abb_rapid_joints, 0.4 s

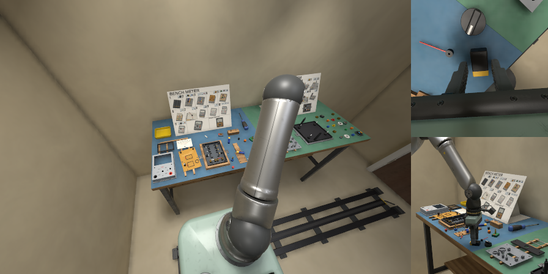R joints 30 42 -20 107 23 35 -14, 393 -351 28, 0 0 -100, -76 -65 0, 37. Torso joints 518. Base. Head -14 48. Camera 9 131 727, 64 -16 -75, -24 -97 0
MoveAbsJ [29.6,41.8,-19.6,107.4,23.2,35.0,-14.1], vmax, fine, tool0;
g_MoveTo 36.9;
Set_torso [518.2];
Set_base [0.0,0.0,0.0];
Set_head [-14.0,48.4];

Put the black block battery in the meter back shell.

MoveAbsJ [30.2,43.2,-18.8,107.4,23.9,33.4,-14.7], vmax, fine, tool0;
Set_base [0.0,-0.1,0.0];
